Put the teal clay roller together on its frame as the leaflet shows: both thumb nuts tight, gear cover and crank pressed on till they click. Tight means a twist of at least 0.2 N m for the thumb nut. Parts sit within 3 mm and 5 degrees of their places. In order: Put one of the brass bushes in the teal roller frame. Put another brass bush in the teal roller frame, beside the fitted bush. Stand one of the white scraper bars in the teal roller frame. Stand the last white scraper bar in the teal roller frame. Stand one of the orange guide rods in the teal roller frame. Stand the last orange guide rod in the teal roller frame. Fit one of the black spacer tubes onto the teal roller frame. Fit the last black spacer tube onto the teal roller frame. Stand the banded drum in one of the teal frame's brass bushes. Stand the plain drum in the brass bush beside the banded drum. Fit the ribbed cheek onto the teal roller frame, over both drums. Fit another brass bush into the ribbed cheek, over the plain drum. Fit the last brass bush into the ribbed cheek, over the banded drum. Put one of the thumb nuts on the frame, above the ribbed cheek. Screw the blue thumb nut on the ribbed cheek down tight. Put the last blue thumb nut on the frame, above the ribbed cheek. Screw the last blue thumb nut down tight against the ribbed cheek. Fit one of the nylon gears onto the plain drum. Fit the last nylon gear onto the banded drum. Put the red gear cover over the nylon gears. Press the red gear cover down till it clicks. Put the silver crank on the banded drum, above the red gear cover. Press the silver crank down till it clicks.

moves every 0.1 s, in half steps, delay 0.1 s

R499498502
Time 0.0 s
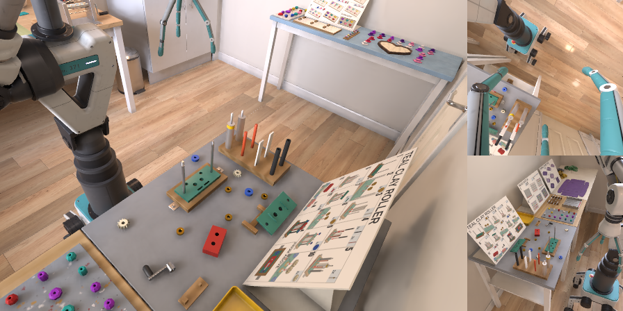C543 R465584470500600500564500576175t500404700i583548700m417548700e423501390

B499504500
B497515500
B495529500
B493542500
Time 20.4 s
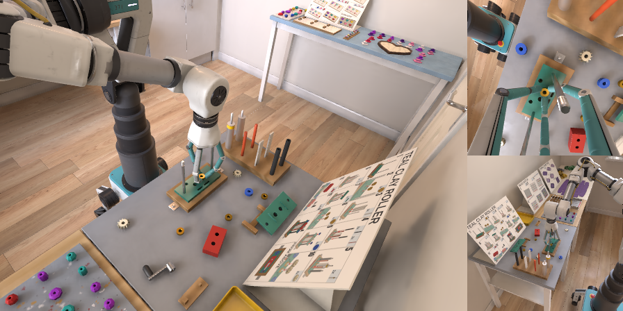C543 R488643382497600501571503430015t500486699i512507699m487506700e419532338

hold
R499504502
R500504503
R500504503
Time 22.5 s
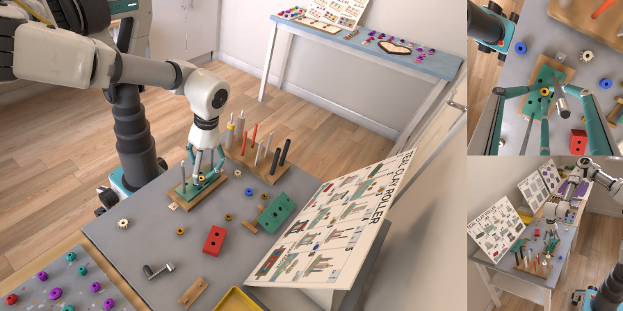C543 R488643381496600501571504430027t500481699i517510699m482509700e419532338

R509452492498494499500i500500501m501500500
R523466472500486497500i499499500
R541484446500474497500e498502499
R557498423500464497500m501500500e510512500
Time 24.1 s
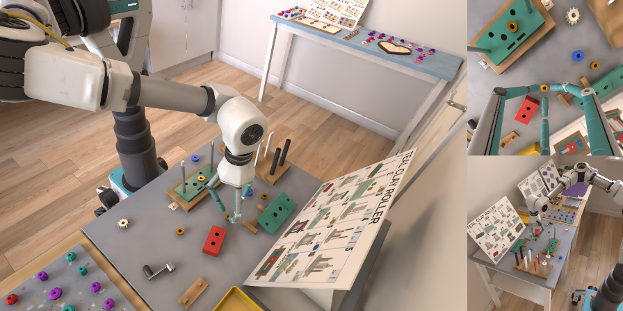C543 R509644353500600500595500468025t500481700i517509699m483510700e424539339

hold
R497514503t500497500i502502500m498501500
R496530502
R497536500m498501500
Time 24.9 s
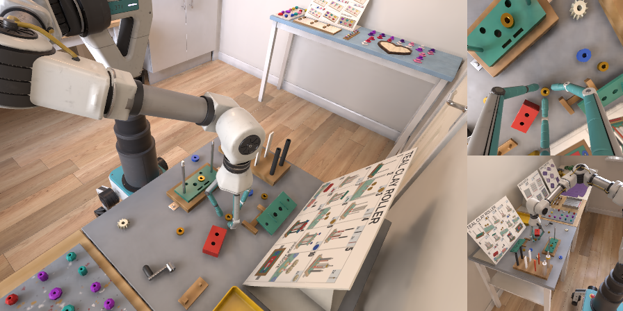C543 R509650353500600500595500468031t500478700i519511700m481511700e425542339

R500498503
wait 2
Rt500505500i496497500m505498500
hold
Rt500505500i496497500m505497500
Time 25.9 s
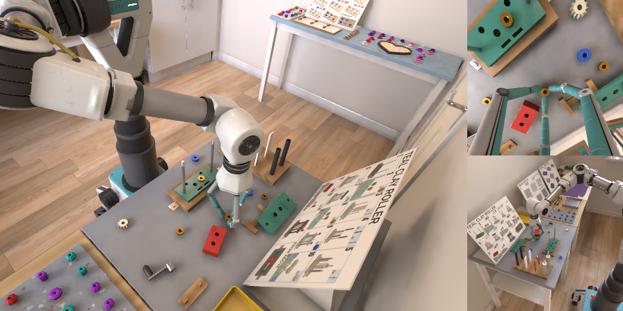C543 R509651353500600500595500468017t500486700i513508700m487507700e425542339

Rt500505498i494497497m506496497
R497488503500502500500i495497498m505497497
R494468508500504500500m506497498
R478450524500512500500
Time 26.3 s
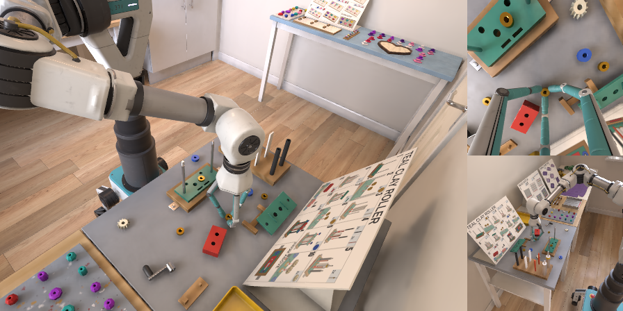C543 R509650353500600500595500468015t500486699i513507699m488507699e424541339

R452444549500524500500e461458491
R428450570500536500500e450456488
R412460583499544502500e445460489
R408474588502546501500e449470490
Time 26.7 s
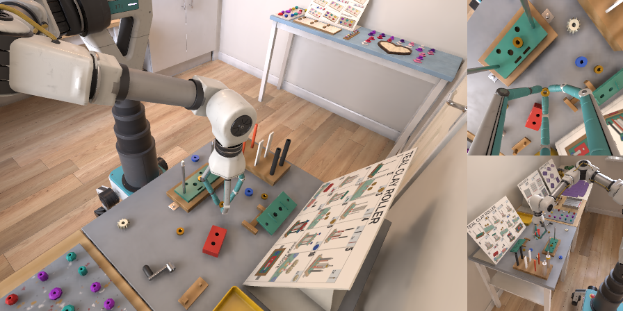C543 R500641361501600500589499454015t500486699i513507699m488508700e416534337

R409488586502546501500
R425500573502540501500
R447514552502528501500
R473518530502516501500
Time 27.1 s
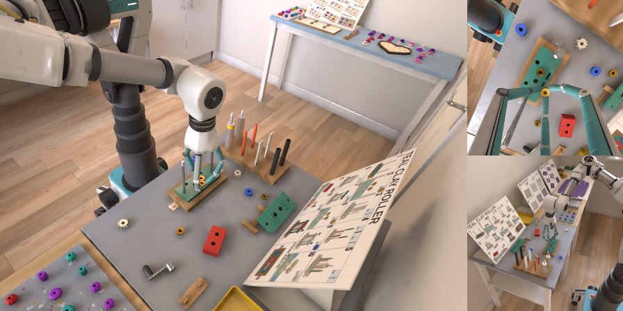C543 R485640375501600500573499432015t500486699i513507699m488507700e410531336

hold
hold
Rt500503499i494498498m505496498
hold
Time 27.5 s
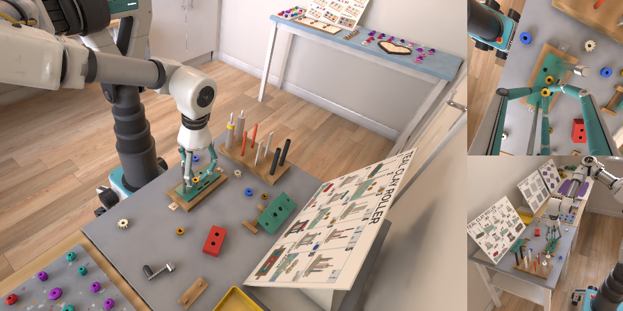C543 R484642377500600500571500429015t500486699i513507699m488507700e410532335

R499498502
hold
R497504503497500500500
R497510503496500499500
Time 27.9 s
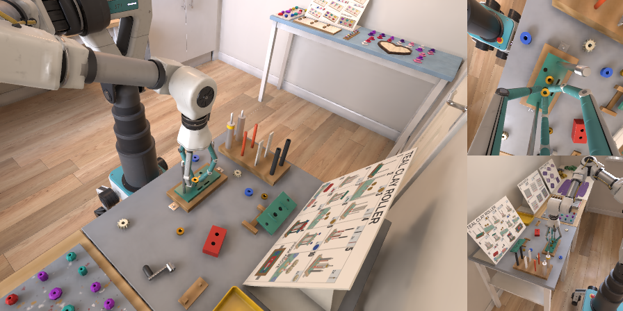C543 R484642376500600500571500430015t500486699i512507699m487507700e410533335

R499510504
R500508503
R500504503
R500504503
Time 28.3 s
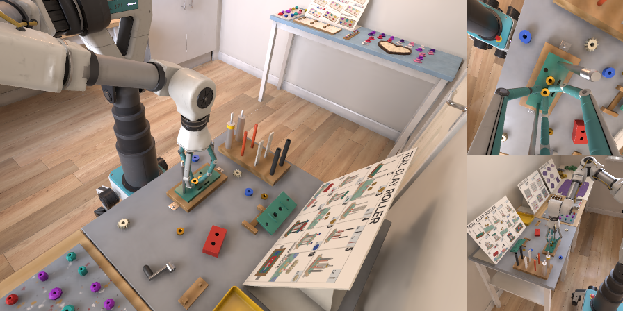C543 R483644376500600499571499430015t500486699i512507699m487507700e411533335

R500504503
R500504503
hold
Ri496497498m507497498
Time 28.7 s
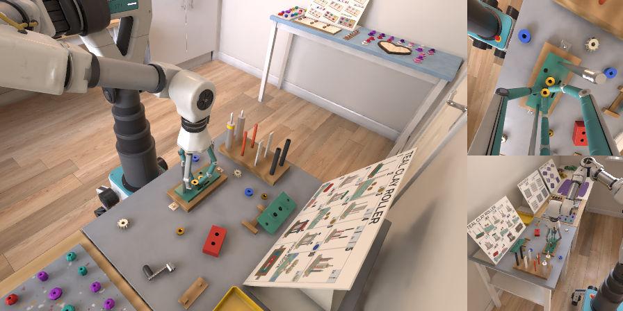C543 R483645377500600499571499430015t500486699i512507699m487507699e411534335

hold
hold
R499494502
R499490502
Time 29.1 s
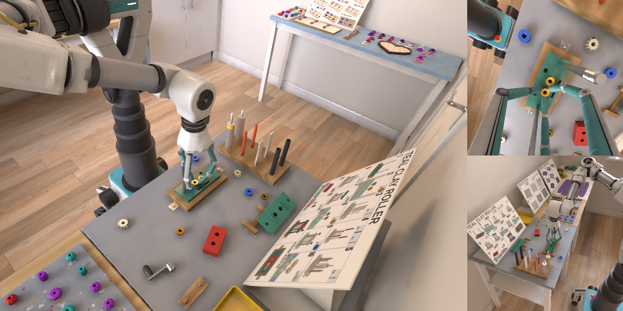C543 R483645377500600499571499429015t500486699i512507699m488507699e411534335

hold
R499492504
hold
R500496503
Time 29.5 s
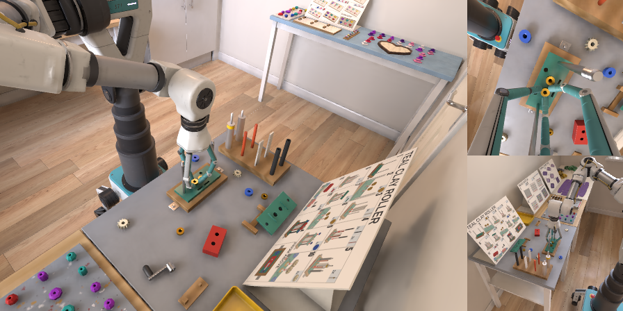C543 R483644377501600499571499430015t500486699i513507699m488507699e411533335

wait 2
R500498503499498502500
R502498501499498504500
R503500503
R502502501497500503500
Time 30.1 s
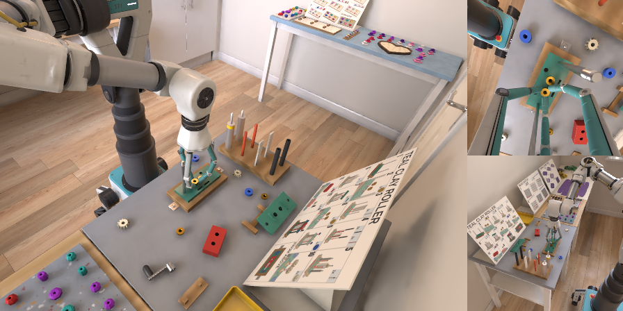C543 R483643376499600499571500430015t500486699i513507699m488507699e412533336

R500504503
R499504504
R499504504i495499499m506496498
R500504503
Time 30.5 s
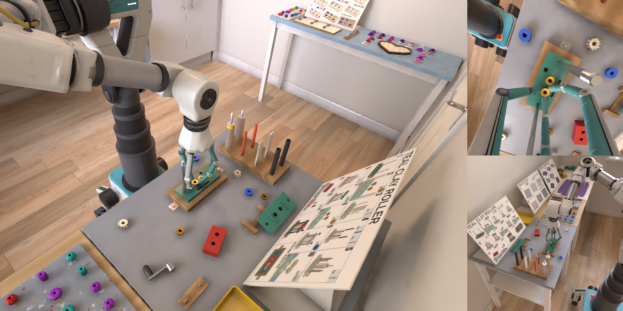C543 R484644376498600498571500430015t500486699i513507699m488507699e413534336

hold
hold
Rt500503499i496499499m504497498
Rt500501500i499500500m502499500
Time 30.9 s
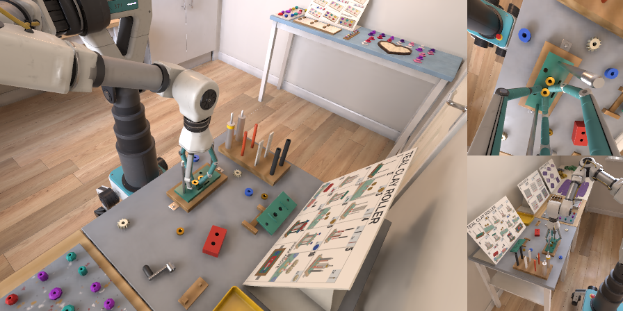C543 R484645376498600498572500430015t500486699i513507699m488507699e413534336

Rt500499500i501500500m500501500
Ri502501500m499501500
Rt500498500i502501500m498501500
Rt500497500i503502500m497501500
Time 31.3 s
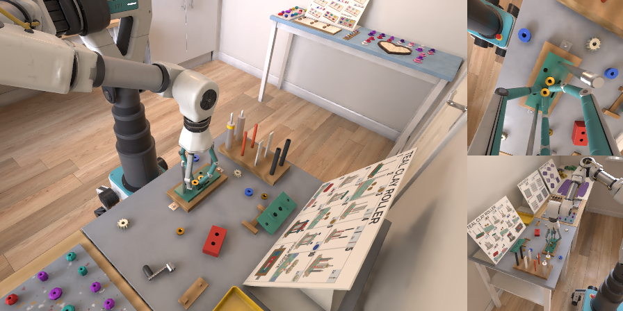C543 R484645376498600498571499430018t500485699i514507699m487508699e413534336

Rt500496500m497502500
Ri503502500m497502500
R497496503t500497501i503502501
R499476504e493484502
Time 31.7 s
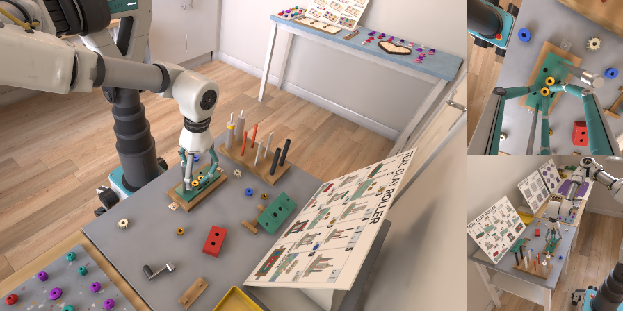C543 R483645376498600498571500430025t500481699i517509699m484510699e413534336

R503450503e489472504
R524422499i499500500e492456509
R547406497500498500500
R575410497500496500500
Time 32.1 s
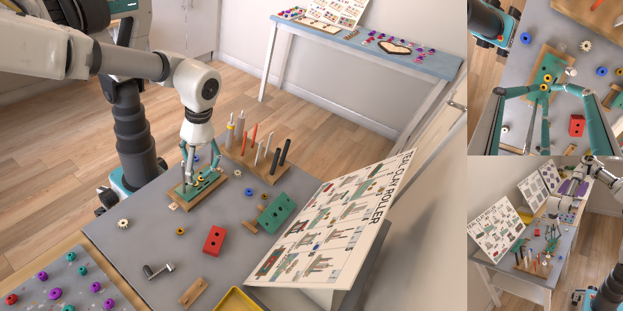C543 R487634376499600498572499430026t500480700i517510699m483510699e413527338

R595422497
R607436505503496500500
R614446515501496498500e581490540
R613456532501494498500e587490548
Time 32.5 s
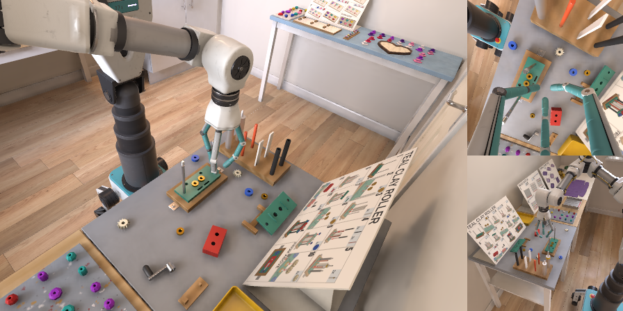C543 R504622376499600499573500432026t500480700i517510699m483510699e424524343

R608464551501494498500
R597472574501494498500
R587478589500494497500
R573486601e580502563
